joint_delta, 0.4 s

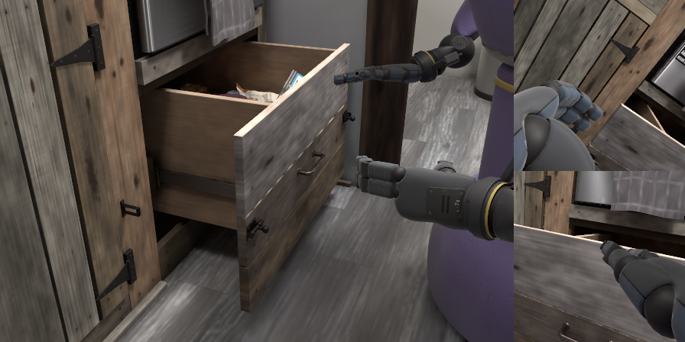R joints -30 22 -12 104 64 34 -5, 314 -293 237, 59 27 -76, 71 -62 34, 27, tips 52 88 63, 26 130 84, 7 130 84. L joints 51 42 -72 84 -5 30 121, 514 91 315, -29 -93 -24, -95 31 -1, 83, tips 17 11 104, 26 -92 107, 7 -92 107. Torso joints 23. Camera 893 599 629, -30 -84 -46, -94 35 -2

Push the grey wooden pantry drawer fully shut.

R562422518391466508374499t499501500i500500499m500500499
